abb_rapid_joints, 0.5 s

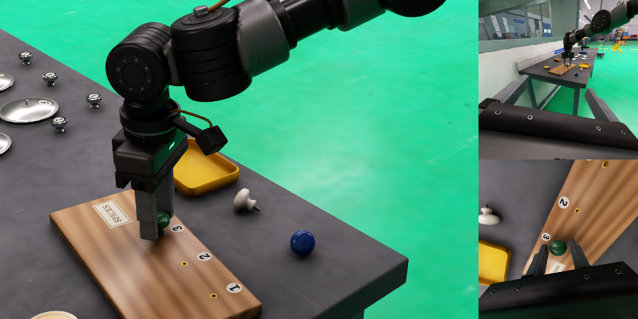R joints 61 17 17 17 35 -77 1, 647 -525 40, 0 0 -100, 85 52 0, 41. L joints 15 46 -45 124 -14 -2 -152, 442 82 206, 44 -89 -7, -87 -41 -26, 110. Torso joints 839. Camera 1110 163 586, -57 -66 -49, -75 66 0
T_ROB_R: MoveAbsJ [61.4,17.4,17.4,16.7,34.7,-77.0,1.2], vmax, fine, tool0;
T_ROB_R: g_MoveTo 40.6;
T_ROB_L: MoveAbsJ [15.1,45.7,-45.1,123.5,-14.1,-1.7,-152.4], vmax, fine, tool0;
T_ROB_L: g_MoveTo 110.0;
Set_torso [839.3];

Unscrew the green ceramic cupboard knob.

T_ROB_R: MoveAbsJ [62.3,17.5,18.0,15.0,35.5,-75.9,71.2], vmax, fine, tool0;
T_ROB_L: MoveAbsJ [15.2,45.7,-45.1,123.7,-14.1,-1.8,-152.2], vmax, fine, tool0;
Set_torso [838.3];
